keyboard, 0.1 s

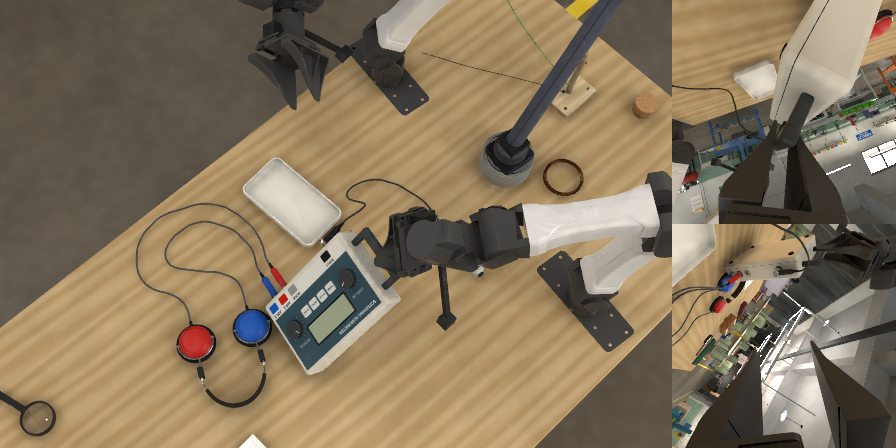R -54 1380 816, 1 11 -99, 75 -66 -7, 53. L 78 1400 519, -67 63 40, -74 -48 -47, 15. Camera 1590, 0 92 39, 100 0 0

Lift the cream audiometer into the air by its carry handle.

R> d4 r2 s7 k1 q2 j3 x3 L> a9 r16 s5 q1 x13
